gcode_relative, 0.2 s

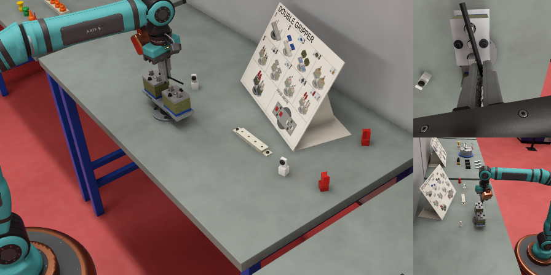R 664 -85 171, 0 1 -100, -98 -20 0, 4. Base. Camera -32 -1460 1119, 40 68 -62, 82 -56 -8

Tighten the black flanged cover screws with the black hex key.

G91 G1 X0.8 Y-9.5 Z-4.8 A0.2 B0.0 C14.9 S0.0
